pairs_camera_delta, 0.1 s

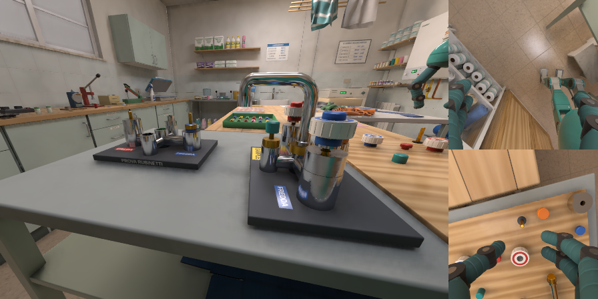R 568 -125 422, 3 94 34, 92 10 -38, 45, tips 0 -32 145, 12 31 146, -12 31 147. L -421 -42 -198, 0 94 34, 79 -21 58, 126, tips 0 75 145, 12 -74 147, -12 -74 147. Base. Head -38 20. Camera 1009, 0 -94 -34

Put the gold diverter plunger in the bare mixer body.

R: position x=+0 y=+10 z=+4 grip=-16 thumb thumb_x=+0 thumb_y=+10 thumb_z=+0 index index_x=+0 index_y=-9 index_z=+0 middle middle_x=+0 middle_y=-10 middle_z=+0 | L: position x=+0 y=+0 z=+0 | base forward=+0 left=+0 turn_left=+0.0 | head pan=+0.1 tilt=-0.1
